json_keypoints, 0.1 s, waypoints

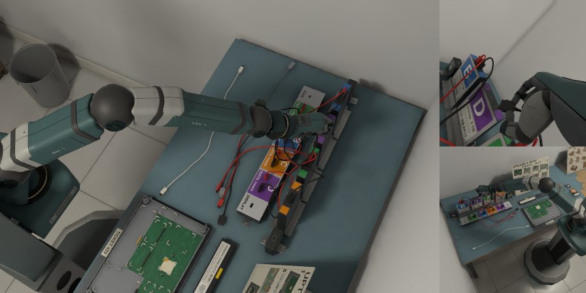R 567 -600 186, 19 -25 -95, 61 -73 31, 9, tips 17 30 107, 18 63 108, 6 45 63. Base. Camera -86 -764 1431, 36 28 -89, 49 -87 -7
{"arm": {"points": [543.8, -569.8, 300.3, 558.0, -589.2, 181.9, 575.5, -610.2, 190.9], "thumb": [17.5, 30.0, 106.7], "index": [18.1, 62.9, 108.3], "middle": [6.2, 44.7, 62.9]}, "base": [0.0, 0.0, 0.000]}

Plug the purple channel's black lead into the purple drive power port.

{"arm": {"points": [568.5, -554.2, 294.8, 567.8, -598.4, 182.8, 584.1, -608.5, 188.5], "thumb": [18.2, 38.9, 103.1], "index": [18.9, 53.2, 103.8], "middle": [6.2, 44.8, 62.9]}, "base": [-0.8, 0.0, 0.000]}
